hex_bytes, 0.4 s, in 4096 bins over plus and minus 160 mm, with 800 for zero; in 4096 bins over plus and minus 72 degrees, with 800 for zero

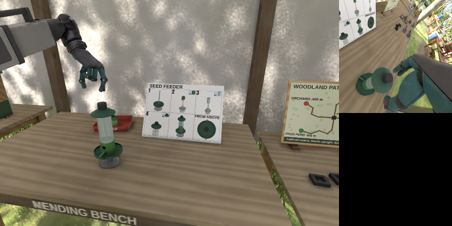R -294 174 729, -13 99 -11, 96 10 -25, 61, tips 15 10 122, 24 86 123, 6 86 123, -8 31 78, -18 32 70. Base. Camera 507, 0 36 93, 100 1 0

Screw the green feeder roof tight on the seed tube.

84D63070F7C37D1676588800800800800800800800800800800800800800800800800800800
